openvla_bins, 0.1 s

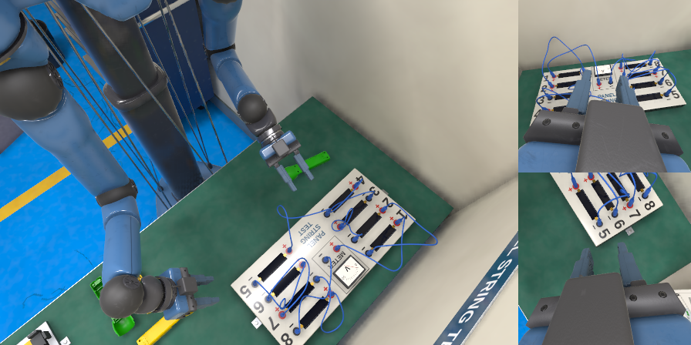R -118 281 763, 60 24 76, 33 79 -51, 40. L 106 22 816, 55 83 -3, -83 55 -2, 40. Base. Camera 1011, -1 -44 -90

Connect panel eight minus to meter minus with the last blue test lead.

126 127 131 128 128 130 108 127 126 128 127 127 127 109 128 128 128
